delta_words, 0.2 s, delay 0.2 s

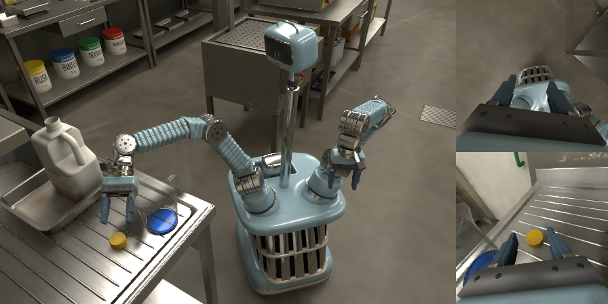R -348 741 631, 1 46 -89, -100 0 -1, 60. L 342 788 793, -1 99 -11, -99 0 12, 64. Camera 1704, -2 63 78, 100 4 0

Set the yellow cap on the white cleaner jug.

R down 29 near 23 tipaway 0
